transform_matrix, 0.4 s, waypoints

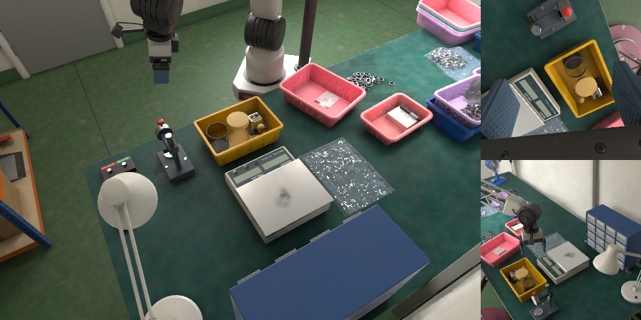R 696 -137 451, -1 -22 -97, -89 -45 11, 94. Camera 1351 306 994, -58 -20 -79, -28 96 -4
matrix: 0.465 -0.885 -0.006 0.696 -0.863 -0.452 -0.224 -0.137 0.196 0.109 -0.975 0.451; gripper: 0.094

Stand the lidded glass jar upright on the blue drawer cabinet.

matrix: 0.431 -0.893 0.129 0.610 -0.703 -0.422 -0.572 -0.061 0.566 0.156 -0.810 0.331
